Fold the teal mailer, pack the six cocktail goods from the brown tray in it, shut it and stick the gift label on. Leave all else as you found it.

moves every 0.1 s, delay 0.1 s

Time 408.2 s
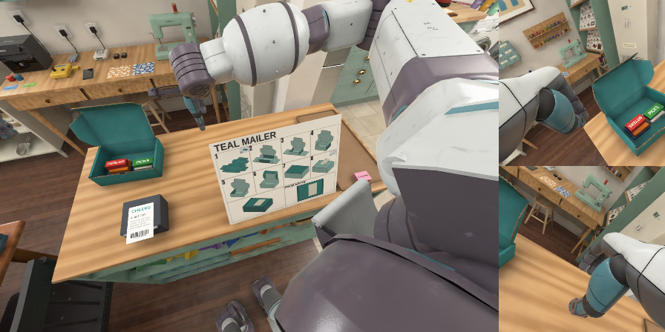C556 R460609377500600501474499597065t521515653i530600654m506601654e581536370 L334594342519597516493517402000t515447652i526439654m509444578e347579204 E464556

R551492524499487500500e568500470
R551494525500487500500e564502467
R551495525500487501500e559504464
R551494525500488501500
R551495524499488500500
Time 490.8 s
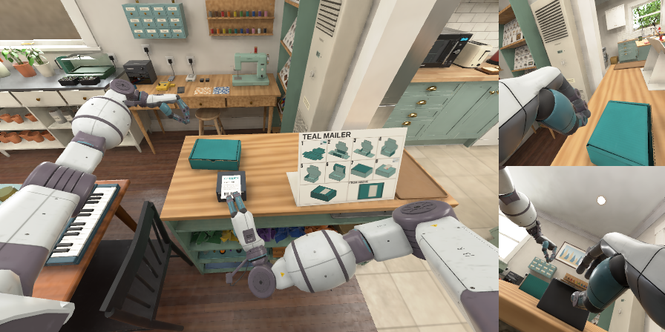C546 R486645340471531591490405529037t522529653i533587654m509587654e610608297 L430617435550586491426537444000t521446651i532438654m507439653e384592318 E506546

R494505517t500506499i500498500m500497499
R493504518t500500501i501500500m500499500e492498507
R494502515t500501500i500498500m500497500e493497507
R496500511t500502500i500496500m500496500e496498505
R498500507t500505500i500492500m500496500e498499503
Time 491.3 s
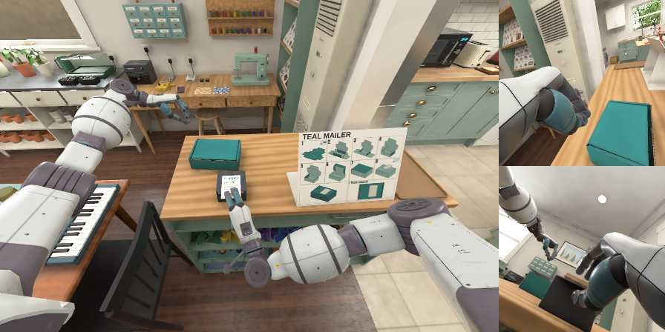C546 R484646347471531591490405529032t521532653i534585654m509584654e607608300 L430617435550586491426537444000t521446651i532438654m507439653e384592318 E506546

Ri500496500m500496500
R500499501t500503500i500496500m500496500
Rt500504500i500497500m500496500
Rt500504499m500499500
Rt501515496i499493498m500494498
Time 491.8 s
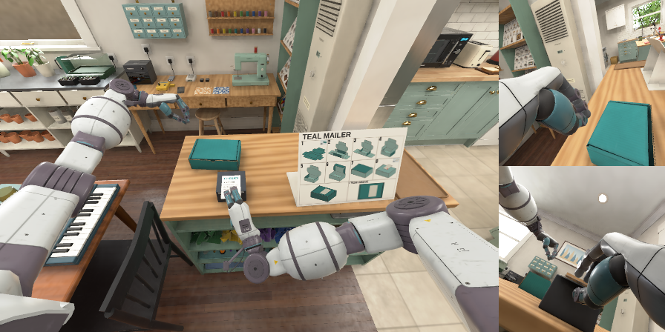C546 R483646349471531591490405529019t522537653i534577654m509577654e606607300 L430617435550586491426537444000t521446651i532438654m507439653e384592318 E506546

Rt500501500i500499500m500499500
Rt499500500i500499500
Rt499493502i501502501m500501501
Rt500500501i500498500m500497500
Rt500502501i500496501m500496501
